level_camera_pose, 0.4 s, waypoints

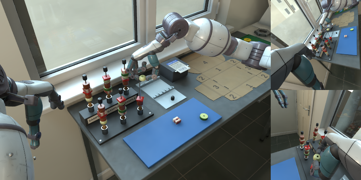R 11 568 777, -6 94 -34, -98 0 18, 12, tips 25 34 134, 26 78 135, 9 56 79. L -256 459 445, 0 100 0, -15 0 -99, 119, tips 22 14 152, 30 -130 154, 6 -130 154. Base. Camera 1576, -2 62 78, 100 3 0
R503642444494594466402500518012t500500500i500500500m500500500 L436615361500600500485500401119t500500500i500500500m500500500 B500500500

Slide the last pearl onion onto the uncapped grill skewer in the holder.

R501643451493594467403501523000t500505498i501494498
